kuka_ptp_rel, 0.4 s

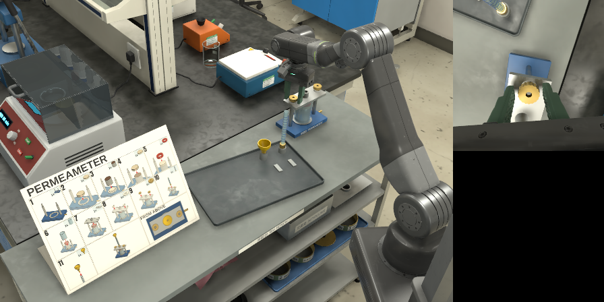R joints -27 51 56 0 73 66, 655 229 143, 0 0 -100, 63 78 0, 39. Torso joints 478. Base. Camera -779 572 1140, 76 -6 -65, -7 -100 1

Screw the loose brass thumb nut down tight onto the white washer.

PTP_REL {A1 0.01, A2 -0.02, A3 0.04, A4 0.01, A5 -0.04, A6 -44.76}
